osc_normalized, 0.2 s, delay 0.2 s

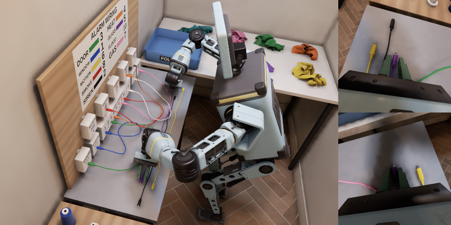R 448 -288 816, 0 -65 -76, -100 0 0, 20. L 447 453 816, 2 65 -76, 100 -2 0, 20. Base. Camera 248 1186 1975, 10 -72 -69, -97 -22 9

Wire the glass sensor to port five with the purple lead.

[0.000, 0.000, 0.000, 0.003, 0.000, 0.007, 0.98, -0.001, 0.002, 0.000, 0.005, -0.001, 0.002, 1.00, 0.000, 0.000, 0.000]
